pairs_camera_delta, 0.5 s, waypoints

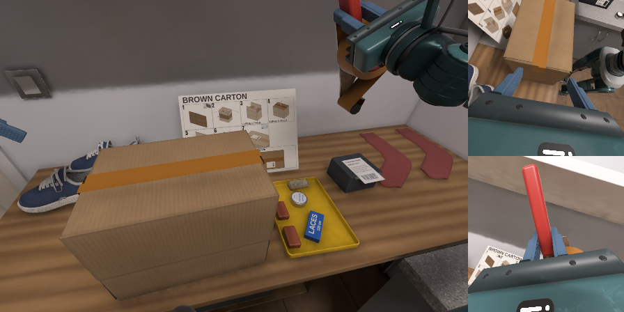R 206 -261 386, -35 -76 54, 85 -50 -15, 22. L -350 -6 315, 69 45 56, 22 61 -76, 88. Base. Head -12 38. Camera 552, 0 -79 -62

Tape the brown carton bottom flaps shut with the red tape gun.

R: position x=-1 y=+0 z=-2 rotation rx=+0.2 ry=+0.3 rz=-0.3 grip=-22 | L: position x=-1 y=+0 z=-1 rotation rx=+0.1 ry=+0.0 rz=-0.1 | base forward=+0 left=+1 turn_left=+0.0 | head pan=+0.1 tilt=+0.1
